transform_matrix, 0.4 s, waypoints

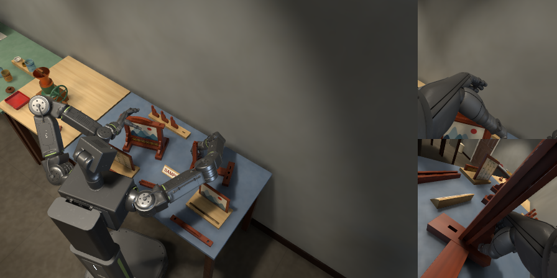R 560 -258 860, -8 4 -100, -2 100 4, 10, tips 13 27 104, 20 50 106, 5 50 105, -8 36 47, -18 35 43. L 440 2 1208, 56 -68 -47, -83 -50 -26, 81, tips 13 10 103, 18 -89 104, 3 -89 105, -11 -90 102, -24 -88 86. Base. Camera -470 -631 2523, 57 17 -81, 34 -94 4
right matrix: -0.997 -0.019 -0.081 0.560 -0.023 0.999 0.043 -0.258 0.080 0.044 -0.996 0.860; gripper: 0.010; thumb: 0.013 0.027 0.104; index: 0.020 0.050 0.106; middle: 0.005 0.050 0.105; ring: -0.008 0.036 0.047; little: -0.018 0.035 0.043
left matrix: 0.054 -0.826 0.561 0.440 -0.532 -0.499 -0.684 0.002 0.845 -0.262 -0.467 1.208; gripper: 0.081; thumb: 0.013 0.010 0.103; index: 0.018 -0.089 0.104; middle: 0.003 -0.089 0.105; ring: -0.011 -0.090 0.102; little: -0.024 -0.088 0.086
base: 0.000 0.000 0.000

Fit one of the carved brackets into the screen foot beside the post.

right matrix: -0.997 -0.019 -0.080 0.560 -0.022 0.999 0.042 -0.259 0.079 0.043 -0.996 0.873; gripper: 0.033; thumb: 0.013 0.017 0.104; index: 0.020 0.062 0.104; middle: 0.005 0.062 0.105; ring: -0.008 0.035 0.050; little: -0.018 0.034 0.046
left matrix: 0.052 -0.826 0.562 0.440 -0.533 -0.499 -0.684 0.002 0.844 -0.263 -0.466 1.208
